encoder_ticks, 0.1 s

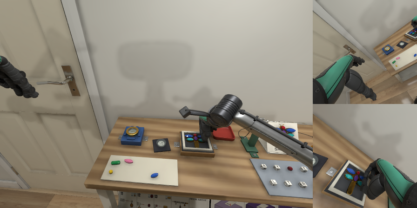R joints 69 39 -59 101 37 -82 54, 601 -137 33, 0 -1 -100, 100 -4 0, 0, tips 17 36 107, 19 53 108, 7 43 74, -10 40 66, -21 39 60. L joints 106 89 -49 131 95 -97 42, 380 300 297, 0 0 -100, -100 0 0, 96, tips 15 12 123, 21 -106 124, 4 -106 125, -13 -107 122, -28 -104 102. Torso joints 187. Base. Camera 182 7 434, 85 7 -52, 7 -100 -1
2835,2493,1381,3203,2471,1116,2659,0,17,36,107,19,53,108,7,43,74,-10,40,66,-21,39,60,3259,3056,1485,3538,3131,944,2531,96,15,12,123,21,-106,124,4,-106,125,-13,-107,122,-28,-104,102,187,0,0,2048

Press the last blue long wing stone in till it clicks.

2835,2493,1381,3203,2471,1116,2660,0,18,38,107,20,52,108,7,43,75,-10,40,66,-21,39,60,3259,3056,1485,3538,3131,944,2531,96,15,12,123,21,-106,124,4,-106,125,-13,-107,122,-28,-104,102,187,0,0,2048
